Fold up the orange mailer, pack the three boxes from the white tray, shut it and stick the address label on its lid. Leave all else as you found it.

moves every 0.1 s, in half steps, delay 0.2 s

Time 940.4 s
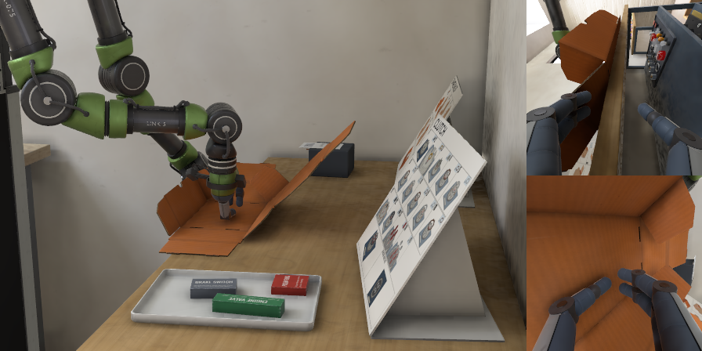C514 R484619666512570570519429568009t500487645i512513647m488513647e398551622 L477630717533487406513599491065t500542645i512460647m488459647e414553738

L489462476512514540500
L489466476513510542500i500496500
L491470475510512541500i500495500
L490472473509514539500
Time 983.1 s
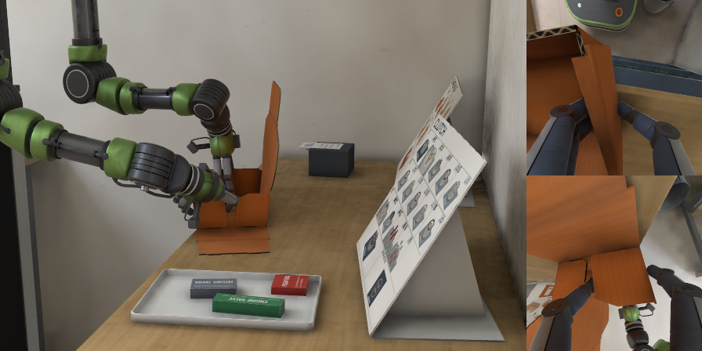C514 R476610637516556581402500519081t500471649i512553650m488584642e370555617 L481618698511599492515506599004t500510643i512487645m488492644e395555725

R489470457
hold
hold
hold
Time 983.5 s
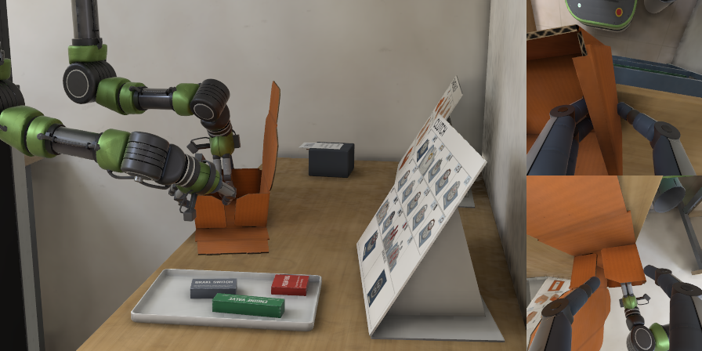C514 R475604628516556581402500519078t500471649i512549650m488584642e370555617 L481618698511599492515506599004t500510643i512487645m488492644e395555725

hold
Rt500487496i500492497m500457505 L502502499500508500500
L509502499502514499500
L515502497502522499500
Rm500487498 L519502497500526500500
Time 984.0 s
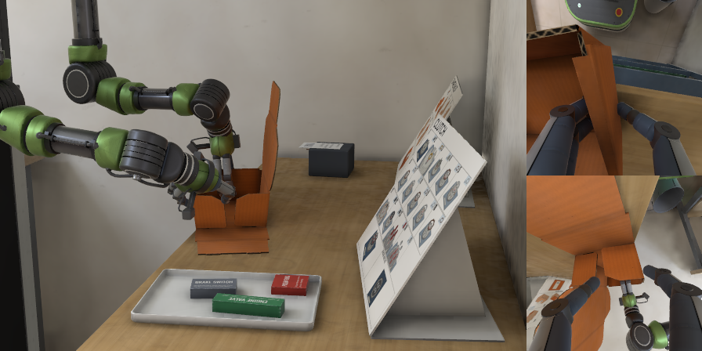C514 R475604627516556581402500519076t500469649i512547649m488577645e370555617 L481618698511599492516506599004t500510643i512487645m488492644e395555725

L522502493500528500500
L523502492500530500500
L521502491500528500500
L516504492502524499500
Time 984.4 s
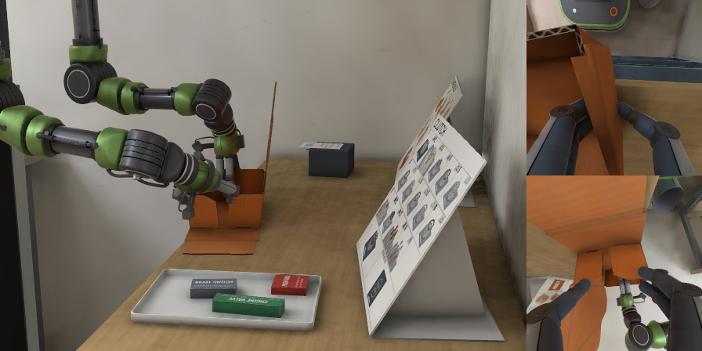C514 R475604627516556581402500519066t500458646i512541647m488541647e371555617 L484618698510599491530506595004t500510643i512487645m488492644e397555724

L510506493503516498500
L504508495508508497500
L502510496512504497500
L499512496514502496500
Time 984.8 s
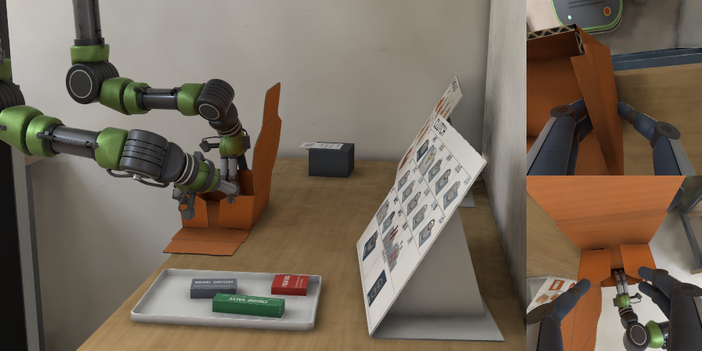C514 R475604627516556581402500519066t500458645i512541647m488541646e370555617 L487618697509599491541505591004t500510643i512487645m488492644e397555724

L499514496514502496500
L501516497512502497500t500484492m500510496
L501516497509502499500
L499514498504500499500
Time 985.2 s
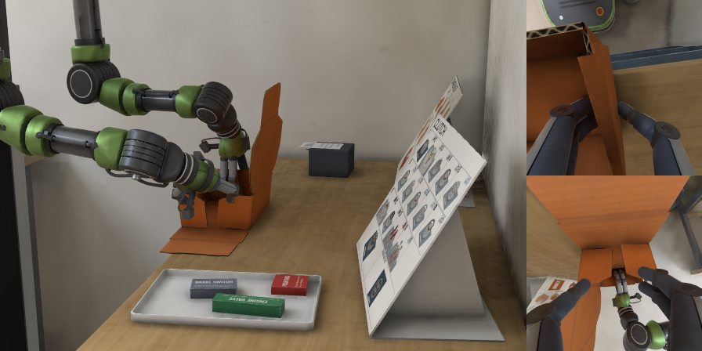C514 R475604627516556581402500519066t500458645i512541647m488541646e371555617 L487619696511599497542498591004t500511643i512487645m488492644e398555723

L500508500489500502500
L501504502477500505500
L502502503477502505500
L501502502
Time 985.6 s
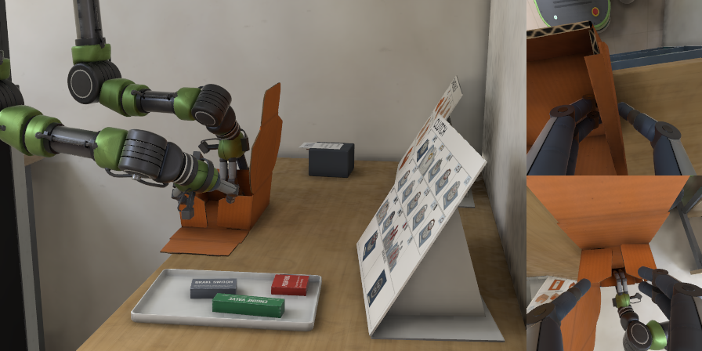C514 R474604627516556581402500519066t500458645i512541647m488541646e371555617 L487619696511599500542495591004t500511643i512487645m488493643e399555723

Li500516493m500511495
hold
hold
R495496510482480483500t500508500i500492500m500492500 Lt500488495i500513495m500508496
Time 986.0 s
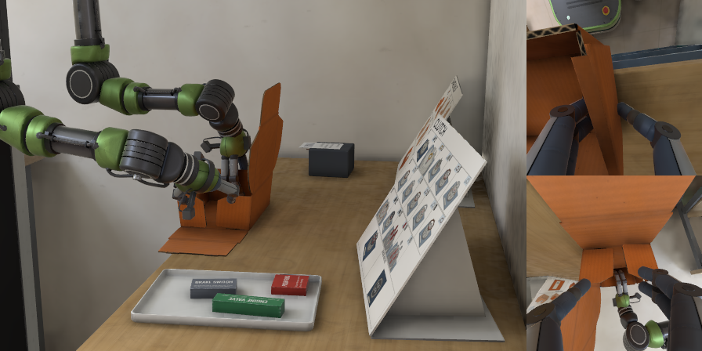C514 R475604627516556581402500519066t500458645i512541647m488541646e371555617 L487619696509599490543505590004t500510642i512487645m488492644e397555724

R491494523463460465500t500512500i500488500m500488500 Lt500491496i500511496m500506497
R488492529447442451500t500512500i500488500m500488500 L497504499497500495500t500493497i500509497m500505498
R488494529443434449500t500503500i500498500m500498500 L496504501494500487500t500494498i500508497m500504498
R489494526443432449500t500506499i500495499m500495499 L494504502492500477500t500495499i500507498m500503499
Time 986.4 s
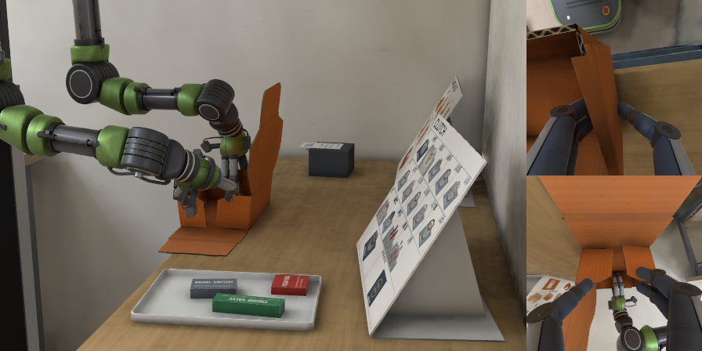C514 R474603629512564576401512505050t500466646i512533647m488534647e370555617 L487619696509599490543505590004t500511643i512487645m488492644e397555724

R489496526446430449500t500501500i500499500m500499500 L494504502489502469500
R489496524447428451500t500505499i500495499m500496500 L492504503488502463500t500496499i500506498
R491496523448426453500t500500501i500499500m500498500 L492504503487502461500m500503499
R493496519448426453500t500503500i500498500 L491504501486502464500
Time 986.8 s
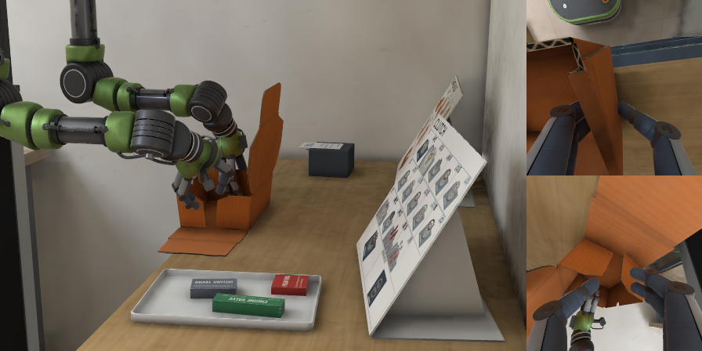C514 R472603633508583555415535460041t500471645i512529646m488529646e369555617 L487619696521597486543504590005t500511643i512487646m488491644e389555728

R493496519449424454500t500499500i500500501 L494504502488502467500t500496499i500505498
R495496518450422456500t500499500 L494502502490502473500
R496494517451422458500 L496502501492502481500i500505499m500502499
R498494516452420459500 Lm500503499
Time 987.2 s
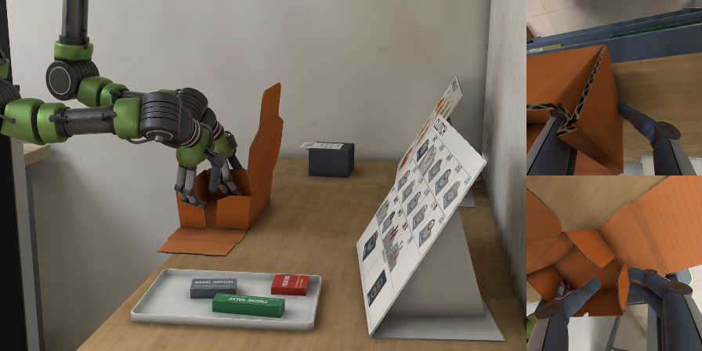C514 R471603635512593535446536424037t500473645i512527647m488528646e370555617 L487619697538590480544502590006t500512643i512487645m488491644e382554732

R501494516453420461500 L497500499498500494500
R505494518455416460500
R507492522456416462500
R509492525459414462500
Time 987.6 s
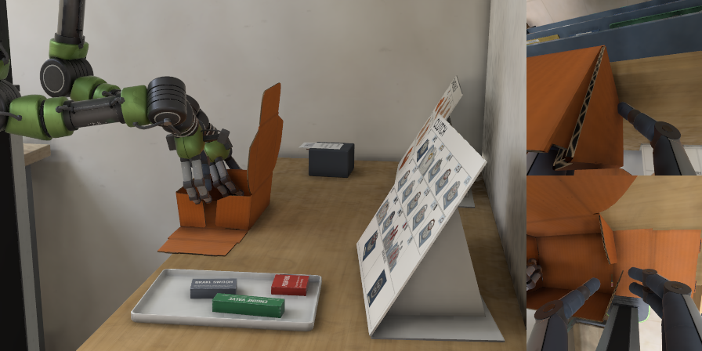C514 R471602638525596514500515401039t500471646i512528647m488528646e371555616 L486619697545586477545501589006t500512644i512487646m488491645e379553734

R511490528460414464500
R516492532463412465500
R517492534464412466500
R521496539467410467500
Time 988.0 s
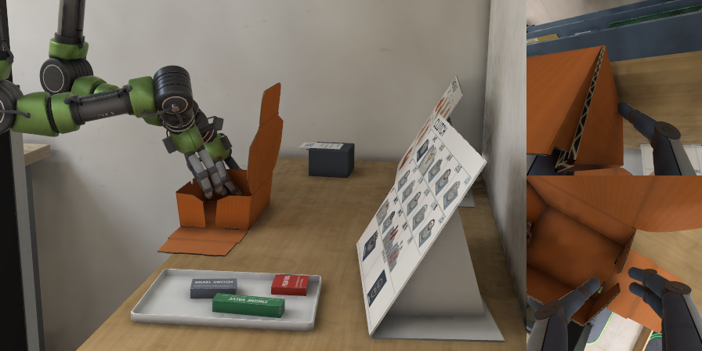C514 R474601642541591507547486413039t500471646i512528647m488528646e374555616 L486619697546586477545500589006t500512644i512487646m488491645e379553734

R522498541468408466500
R525500546469408467500
R526502547470406469500
R529500553473406470500
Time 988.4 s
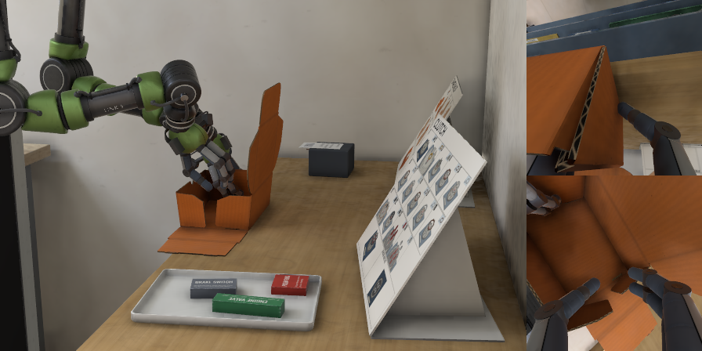C514 R477600647552585513575463446039t500471646i512528647m488528646e377555617 L486619697546586477545500589006t500512644i512487646m488491645e379553734

R529502555473406470500
R529502560475406469500
R528502561475406469500
R528502565476404470500
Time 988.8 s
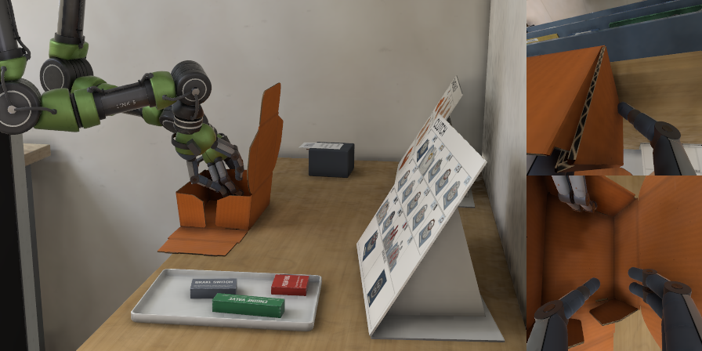C514 R482601656555578529582443497039t500471646i512528647m488528646e383555619 L486619697546586477545500589006t500512644i512487646m488491645e379553734

R527502571477404472500
R527502578479404471500
R525500586480408473500
R518498598482430483500
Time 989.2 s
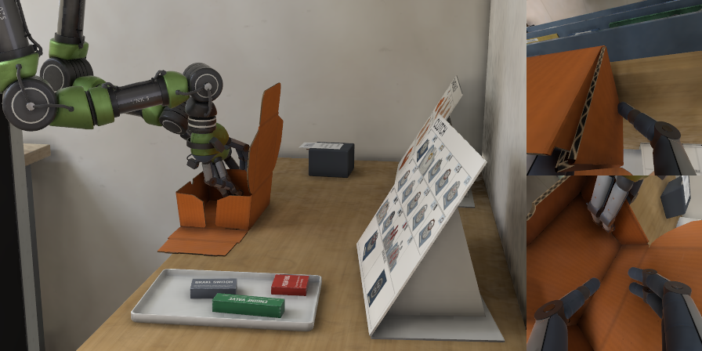C514 R487601667547575547559434546039t500471646i512528647m488528646e390554622 L486619697546586477545500589006t500512644i512487646m488491645e379553734

R509496602485456495500
R502496577489480502500
R499498543
hold
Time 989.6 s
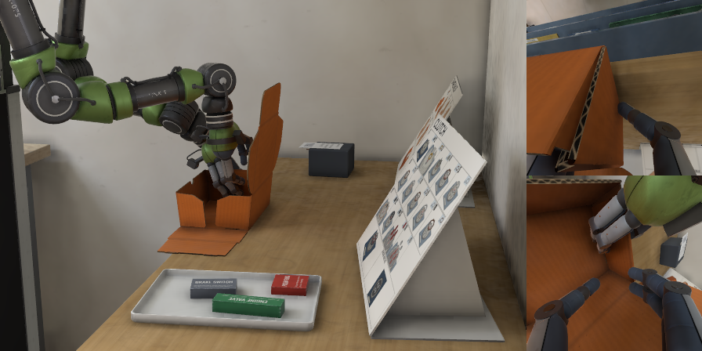C514 R491601683532576557526435572039t500471646i512528647m488528646e399551628 L486619697546586477545500589006t500512644i512487646m488491645e379553734

hold
hold
hold
hold
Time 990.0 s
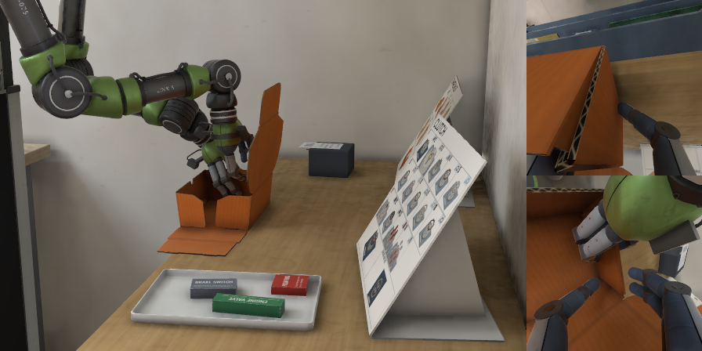C514 R491601688530578556524437574039t500471646i512528647m488528646e402549631 L486619697546586477545500589006t500512644i512487646m488491645e379553734

R496498498
hold
hold
R498500497
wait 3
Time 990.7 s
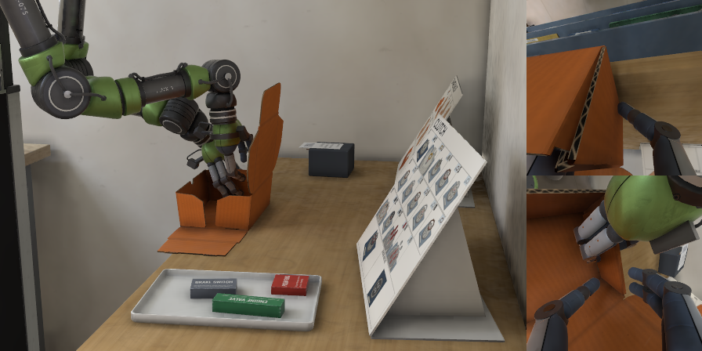C514 R491601688530577556524437574039t500471646i512528647m488528646e401550631 L486619697546586477545500589006t500512644i512487646m488491645e379553734

R498508501500502500500
R498520501
R498526501
R496528498
R497526495
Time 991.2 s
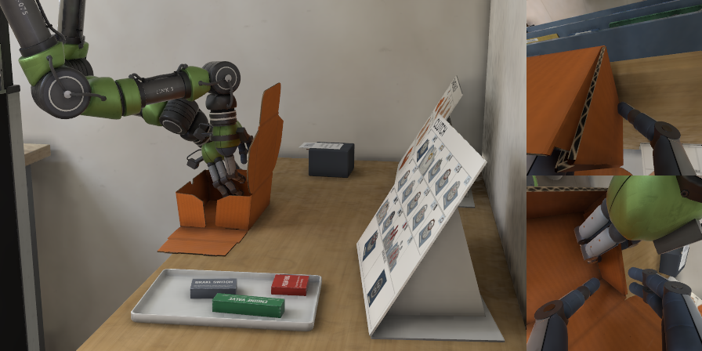C514 R491603688530578556525437574039t500471646i512528647m488528646e401550631 L486619697546586477545500589006t500512644i512487646m488491645e379553734

R496526493
R496526491i500499499
R496530491i500497499m500499501
R496532493i500495499
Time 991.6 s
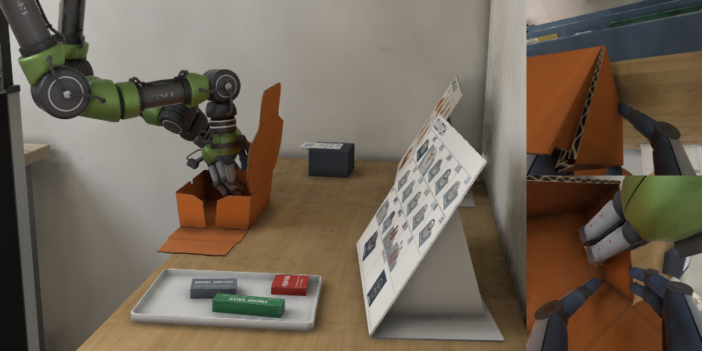C514 R491606688530577556524437574041t500471646i512530647m488529646e401550631 L486619697546586477545500589006t500512644i512487646m488491645e379553734

R497532495i500491499m500494501
Ri500488499m500491500 Lt500494498m500503499
Ri500485499m500488500 Li500504499
Ri500482499m500485500
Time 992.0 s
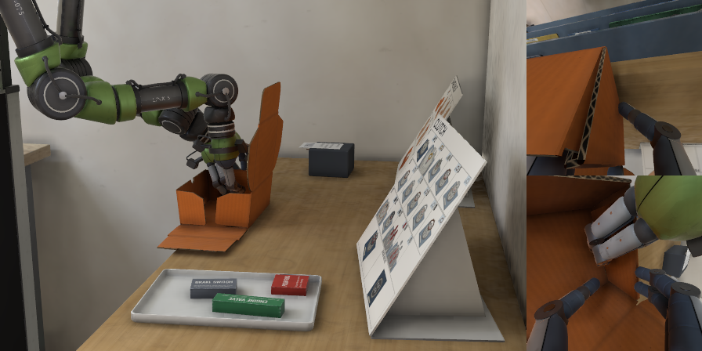C514 R490608687531575558523435572048t500471646i512538647m488536647e400550630 L486619697546586477545500589006t500513644i512487646m488492644e379553734

Ri500480498m500484499
Ri500478498m500482499
Ri500477497m500481498
Ri500476496m500480498 Lt500493497i500505498
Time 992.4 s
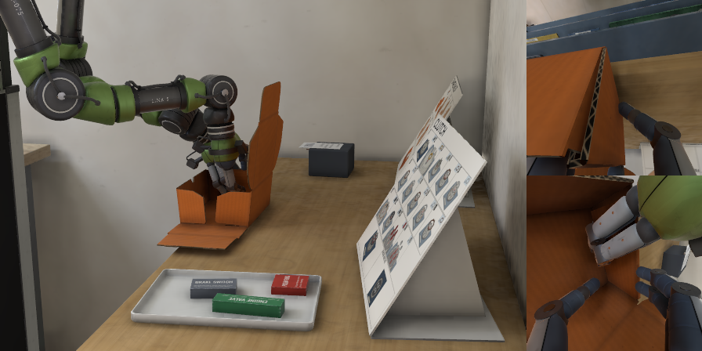C514 R490608687532575558523434572048t500471646i512538647m488536647e400550629 L486619697546586477545500589006t500513644i512487646m488492645e379553734

R497518499i500475496m500480498 Lt500487495i500509497m500507497
R498504504i500475495m500480497 Lt500480490i500515494m500513494
R500490507i500475495m500480497 Li500516493m500514493
R499476506i500477495m500481497 Lt500481490i500517493
